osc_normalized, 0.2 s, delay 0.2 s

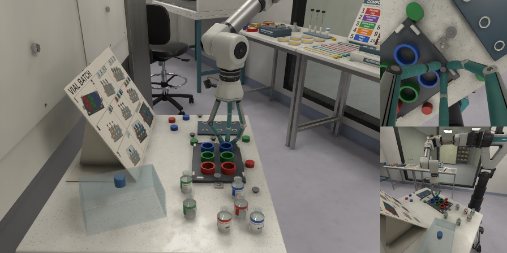R 324 -447 25, 0 0 -100, -100 -1 0, 13, tips 0 -12 200, 11 6 199, -12 7 199. Base. Camera 709 395 536, -27 -85 -45, -95 31 -1

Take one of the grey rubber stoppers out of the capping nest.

[0.000, 0.000, 0.000, 0.000, 0.000, 0.000, 1.00, 0.000, -0.027, -0.005, -0.013, -0.014, 0.000, -0.022, 0.012, 0.001, 0.000, 0.000, 0.000]
